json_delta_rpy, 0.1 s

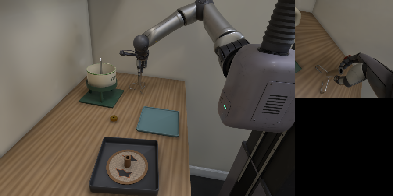R 418 -413 967, 0 0 -100, -3 -100 0, 31, tips 13 18 104, 19 61 105, 5 62 105, -8 34 55. Base. Camera 329 475 1359, 4 -85 -52, -99 -9 7

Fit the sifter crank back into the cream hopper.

{"arm": {"position": {"x": 0.3, "y": 0.5, "z": 0.1}}}
